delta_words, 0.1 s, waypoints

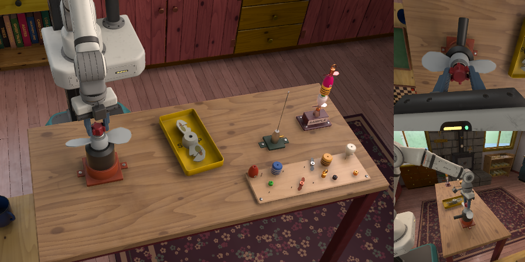R -205 988 909, 0 100 0, 88 0 47, 38. Camera 1176, 5 73 68, 100 -7 0

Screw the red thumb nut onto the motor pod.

R right 1 down 2 near 1 tipaway 0 open 11
